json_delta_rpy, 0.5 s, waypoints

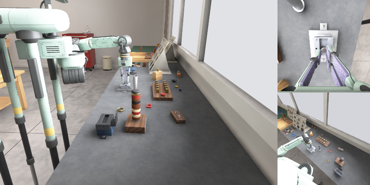R 520 184 60, 0 0 -100, -97 25 0, 15. Base. Camera 377 -976 417, 18 92 -36, 98 -20 0

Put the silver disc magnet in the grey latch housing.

{"arm": {"position": {"x": 1.4, "y": 0.4, "z": -5.4}, "rotation": {"roll": 0.0, "pitch": -0.2, "yaw": 0.0}, "grip": 0.10}}
